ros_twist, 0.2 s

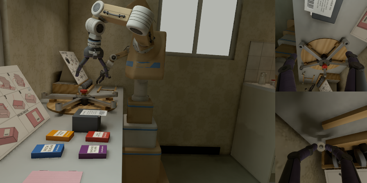R 393 -578 829, 48 -22 -85, 42 91 0, 17, tips 0 -17 146, 0 17 146. L 290 390 1019, 9 -30 -95, 96 28 0, 126, tips 0 75 146, 0 -74 147. Base. Camera 130 1335 1125, -8 -98 -19, -100 7 6

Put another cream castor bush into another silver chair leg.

right_twist: {linear: {x: 0.000, y: -0.004, z: -0.003}, angular: {x: 0.00, y: 0.00, z: 0.00}}
right_gripper: {position: 0.002}
right_thumb: {thumb_x: 0.000, thumb_y: 0.000, thumb_z: 0.000}
right_index: {index_x: 0.000, index_y: 0.000, index_z: 0.000}
left_twist: {linear: {x: 0.000, y: -0.005, z: 0.002}, angular: {x: 0.01, y: 0.00, z: 0.00}}
left_gripper: {position: 0.126}
left_thumb: {thumb_x: 0.000, thumb_y: 0.000, thumb_z: 0.000}
left_index: {index_x: 0.000, index_y: 0.000, index_z: 0.000}
cmd_vel: {linear: {x: -0.024, y: 0.075}, angular: {z: 0.00}}
